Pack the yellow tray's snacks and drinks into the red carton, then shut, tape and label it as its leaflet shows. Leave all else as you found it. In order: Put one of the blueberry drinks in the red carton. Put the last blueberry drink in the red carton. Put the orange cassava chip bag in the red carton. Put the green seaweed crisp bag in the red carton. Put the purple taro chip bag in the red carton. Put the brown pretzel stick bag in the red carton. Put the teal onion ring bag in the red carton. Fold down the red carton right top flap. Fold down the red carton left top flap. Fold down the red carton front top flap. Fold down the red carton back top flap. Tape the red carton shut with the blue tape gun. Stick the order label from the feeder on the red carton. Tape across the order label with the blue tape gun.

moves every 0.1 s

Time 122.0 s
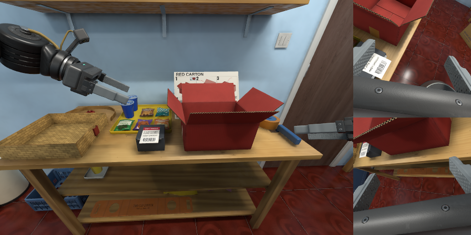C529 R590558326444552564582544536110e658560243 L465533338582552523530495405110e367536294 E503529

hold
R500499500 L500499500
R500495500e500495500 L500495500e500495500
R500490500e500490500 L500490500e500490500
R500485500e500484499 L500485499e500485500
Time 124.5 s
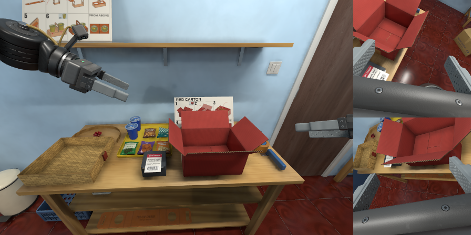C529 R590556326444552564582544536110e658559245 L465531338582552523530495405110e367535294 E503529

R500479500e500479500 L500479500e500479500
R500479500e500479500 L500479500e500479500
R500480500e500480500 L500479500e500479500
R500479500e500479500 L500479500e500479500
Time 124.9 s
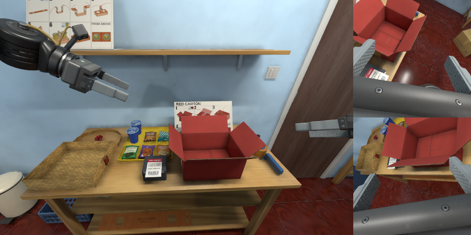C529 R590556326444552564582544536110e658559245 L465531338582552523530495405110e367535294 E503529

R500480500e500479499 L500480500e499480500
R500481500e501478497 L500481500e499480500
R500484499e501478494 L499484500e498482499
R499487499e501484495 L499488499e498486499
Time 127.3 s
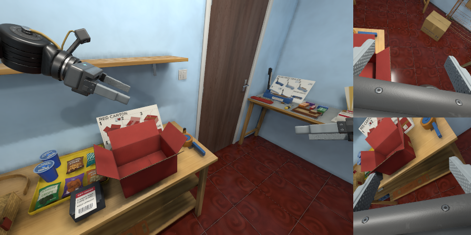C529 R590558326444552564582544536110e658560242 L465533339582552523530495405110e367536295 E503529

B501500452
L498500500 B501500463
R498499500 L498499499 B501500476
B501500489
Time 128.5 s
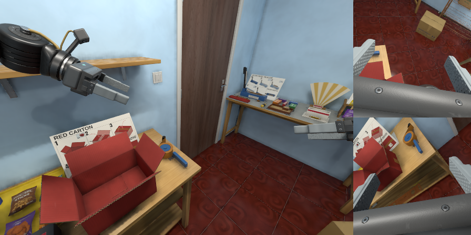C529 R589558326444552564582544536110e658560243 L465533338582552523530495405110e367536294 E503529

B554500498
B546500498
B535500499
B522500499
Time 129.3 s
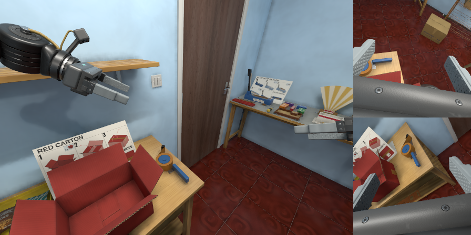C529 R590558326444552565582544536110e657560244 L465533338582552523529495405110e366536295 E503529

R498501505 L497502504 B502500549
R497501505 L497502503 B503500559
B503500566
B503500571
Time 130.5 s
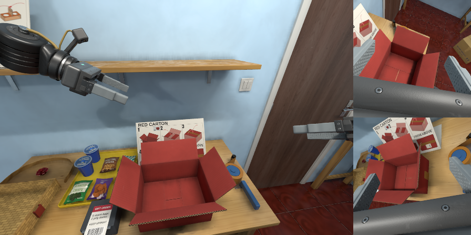C529 R589558327444552564582544536110e658560244 L464533338583552523530495405110e367536294 E503529

R502500499 B501500512
R503500498 L503499500
hold
hold
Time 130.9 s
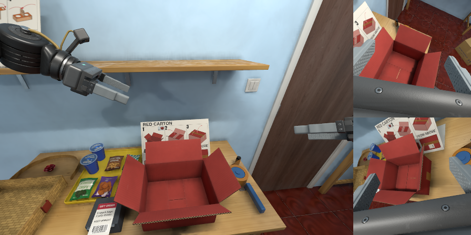C529 R590558326444552564582544536110e658560243 L465533338582552523529495405110e367536294 E503529

hold
hold
E505505
E524525
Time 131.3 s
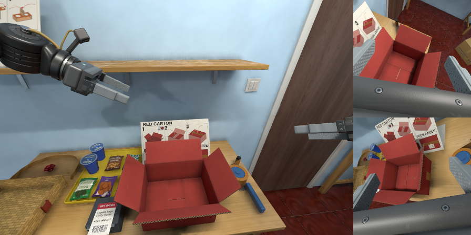C529 R590558326444552565583544536110e658560242 L465533339583552522529495405110e367536295 E503529

E549550
E566566
E561561
hold
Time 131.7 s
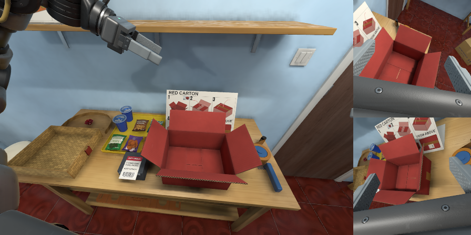C542 R611552304461552576589544516110e658554207 L492527345585552503507495400110e387530325 E516542

hold
hold
hold
hold
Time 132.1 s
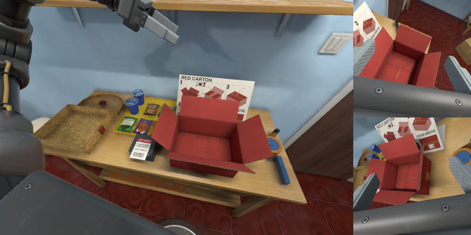C546 R616551298465552578589544510110e656552198 L500526346585552497500495400110e393529332 E520546

hold
hold
R508519494500499497488 L488516511499493501500
R516538488501498494476 L476532523498486503500
R520548484501497492500 L468541529498483504500
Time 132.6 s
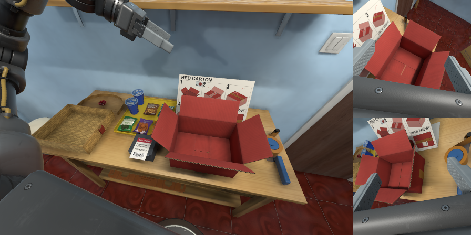C546 R620561295467554578591539512097e654551188 L493534352584554507513493401110e389532331 E520546

R519547484501496492470 L467540528498483504500
R520548485501497492500 L467541529498483504500
R522549486501497492486 L468541531498483503500
R522549486501497492500 L468542530498482504500
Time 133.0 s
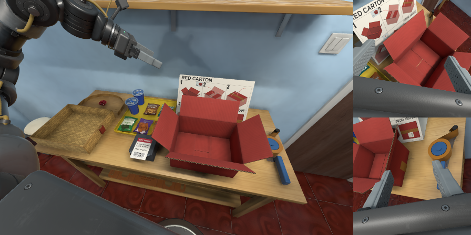C546 R628580289469556577594528517062e649542173 L480551364577558525536491407110e379540325 E520546

R521549485501497492488 L468541529498482504500
R521548485501497492500 L468540528499483504500
R521548485501497492488 L467541529499482504500
R521548486501497492500 L467541529498482504500
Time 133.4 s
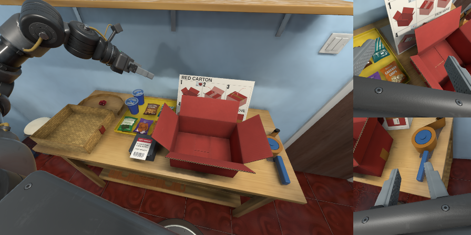C546 R637600283472558576596517522038e647540170 L467567376566563541559492419110e373547321 E520546

R521548485501497492488 L467541529498482504500
R520548485500497492500 L467541528498483504500
R520548485500498492488 L467540527498483503500e494508493
R521548486501498492500 L466540528498482503500
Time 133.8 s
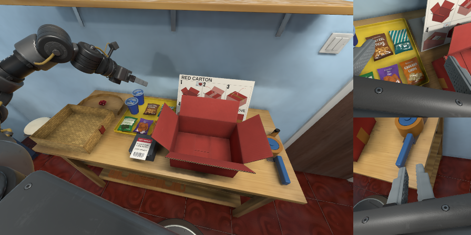C546 R645620277476561576596506526014e648542171 L453584388551568553577493436110e370551318 E520546

R520545487501498492500 L465540528499482504500
R512529491500498495500 L466540527499483504500
R504512496 L467541527498483504500
L466541527498482504500
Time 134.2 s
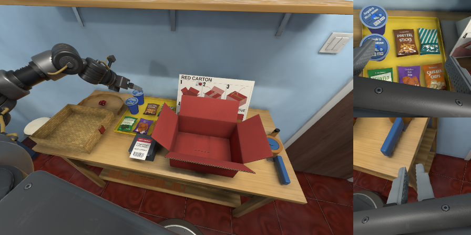C546 R649630274478562576596500528014e649546174 L439601399533572562590496457110e369555317 E520546

L466541527498482504500
L468542525499483503500
L472545522499485503500
L481550515499490502500
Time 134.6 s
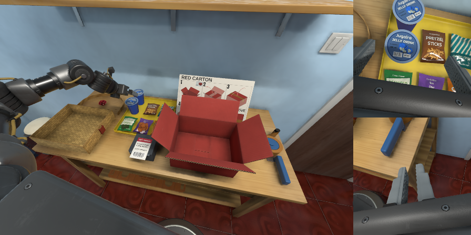C546 R649630274478562575596500528014e650546174 L427619408515574565598499478110e372561319 E520546

L491549508500495501500
L496534503
hold
L502500500500500500500
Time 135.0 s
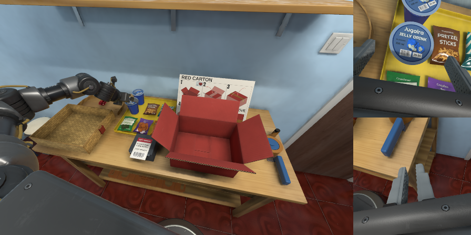C546 R649630274478562575596500528014e650546174 L425630410513574566598500481110e373566320 E520546

L502499499
hold
hold
hold
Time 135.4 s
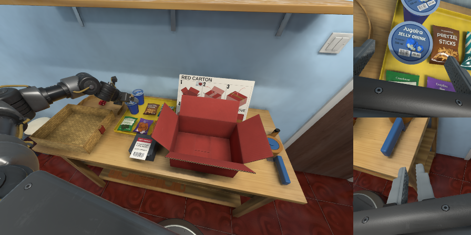C546 R649630274478562575596500528014e650546174 L425630410513575565598500481110e373566320 E520546

hold
R500499501
hold
hold
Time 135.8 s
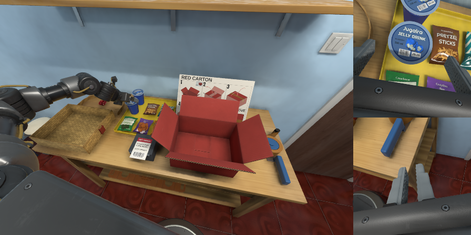C546 R649629274478562575596500528014e650546174 L425630410513575565598500481110e373566320 E520546

hold
L500516507e506503505
L501532515
R500501500 L501539518
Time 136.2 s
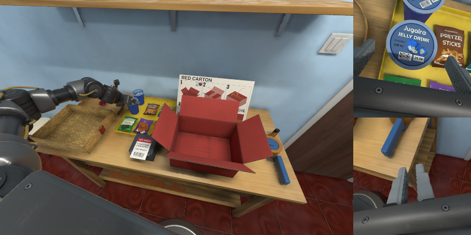C546 R649630274478562575596500528014e650546174 L426638414513575565598500481110e376568322 E520546

L501536517
L501531513
L501526510
L501515505
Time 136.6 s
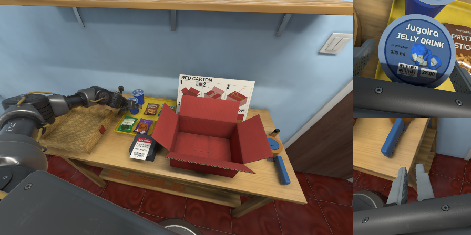C546 R649630274478562575596500528014e650546174 L426650419513575565598500481110e382575326 E520546

L501505502
hold
L500499500501500500493
hold
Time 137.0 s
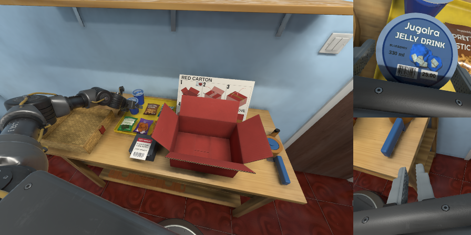C546 R649630274478562575596500528014e650546174 L426650419513574566598500481107e382576326 E520546

L500500500500500500500
L500500500500500500493
hold
L500500500500500500493
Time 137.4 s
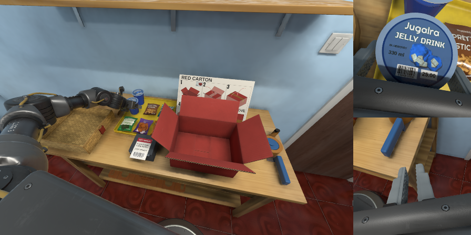C546 R649630274478562575596500528014e650546174 L426650419513574566598500481090e382576326 E520546

hold
L500500500500500500493
hold
L500500500500500500493
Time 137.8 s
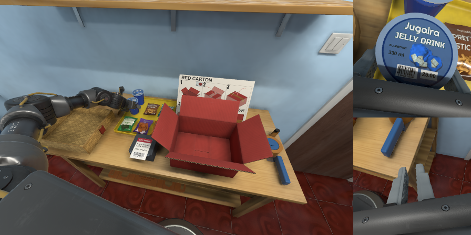C546 R649630274478562575596500528014e650546174 L426651419513574566598500481076e382576326 E520546

hold
L500500500500500500493
hold
L499500500500500500493
L499497500
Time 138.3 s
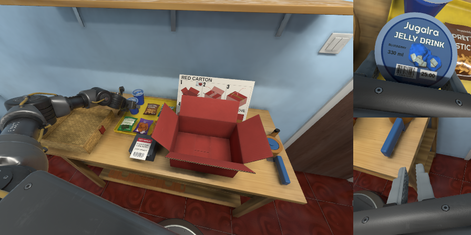C546 R649630274478562575596500528014e650546174 L426651419513574566598500481072e382576326 E520546

L499483500
L500466500500500500504
L500455500
L501456499
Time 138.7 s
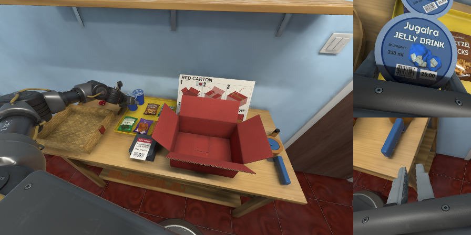C546 R649630274478562575596500528014e650546174 L426640419513574566598500481072e380571325 E520546

L501471500
L501489500
hold
hold
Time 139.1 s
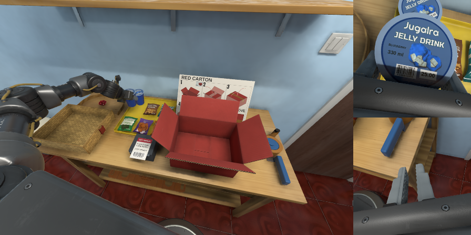C546 R649630274478562575596500528014e650546174 L426633419513575565598500481072e379568325 E520546

hold
hold
hold
hold
